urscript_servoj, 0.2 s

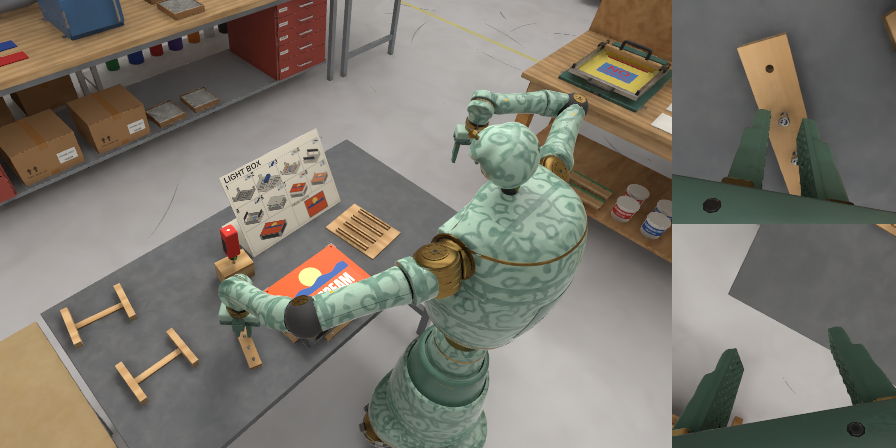R joints 131 76 -115 134 -113 111 -114, 320 -312 310, -1 1 -100, 72 69 0, 66. L joints 74 68 -101 70 -107 71 -64, 429 541 44, -2 0 -100, -72 -69 1, 22. Torso joints 394. Base. Camera -235 899 1305, 46 -50 -73, -70 -72 5
servoj([2.2883, 1.3215, -2.0155, 2.3382, -1.9641, 1.9428, -1.9836]) # right
rq_move(101) # right
servoj([1.2937, 1.1822, -1.7624, 1.2195, -1.8626, 1.2343, -1.1138]) # left
rq_move(204) # left
set_torso([0.394])
set_base([0.000, 0.000, 0.0000])

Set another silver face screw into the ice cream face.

servoj([2.2888, 1.3224, -2.0155, 2.3391, -1.9645, 1.9435, -1.9838]) # right
servoj([1.2707, 1.1710, -1.7591, 1.2031, -1.8526, 1.2072, -1.1098]) # left
set_base([0.000, 0.000, -0.0005])
